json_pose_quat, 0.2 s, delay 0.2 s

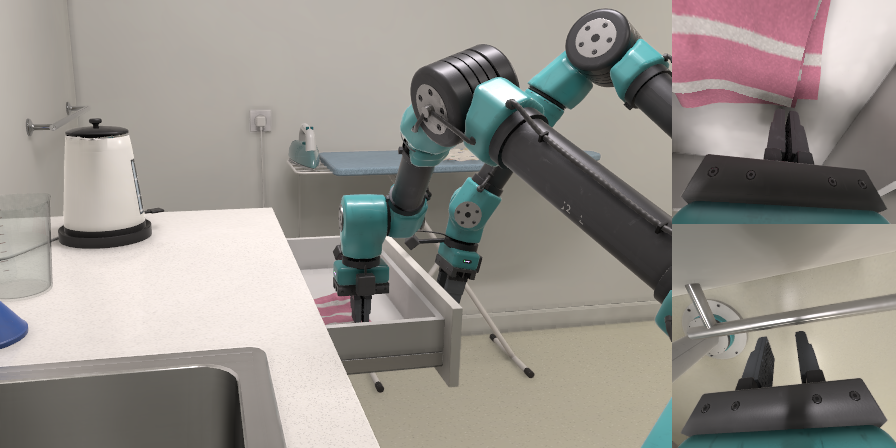R 626 -279 793, 13 16 -98, 76 -64 0, 30. L 685 -51 803, 0 0 -100, -66 -75 0, 3. Camera -2 897 1289, 60 -76 -26, -79 -62 0
{"right": {"position": [0.626, -0.279, 0.793], "rotation": [0.043, -0.902, -0.419, -0.095], "gripper": 0.030}, "left": {"position": [0.685, -0.051, 0.803], "rotation": [0.000, -0.936, 0.352, -0.002], "gripper": 0.003}}

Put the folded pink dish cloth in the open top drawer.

{"left": {"position": [0.682, -0.050, 0.791], "rotation": [0.001, -0.936, 0.352, -0.002], "gripper": 0.007}}
